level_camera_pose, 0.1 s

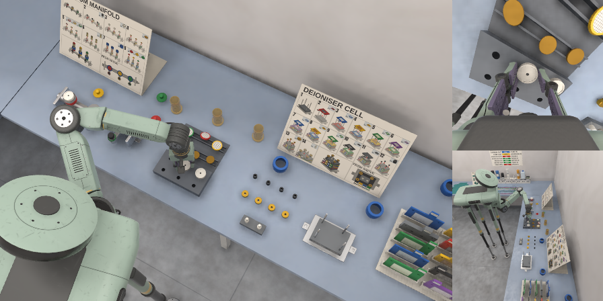R -186 1721 690, 0 100 0, 100 0 2, 38. Base. Camera 1771, -2 92 40, 100 2 0
R454930423500600500600500502038 B500500500

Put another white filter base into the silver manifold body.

R454930423500600500600500502033
